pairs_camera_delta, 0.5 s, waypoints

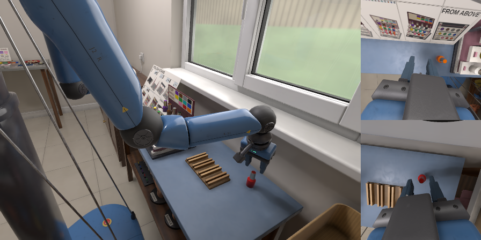R 266 159 651, 21 72 66, 72 34 -60, 42. L -257 -132 1102, 29 78 56, 37 44 -81, 34. Base. Camera 535, 3 -89 -46

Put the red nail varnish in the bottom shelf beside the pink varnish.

R: position x=-1 y=+34 z=+18 | L: position x=+0 y=+0 z=+0 | base forward=+0 left=+0 turn_left=+0.0
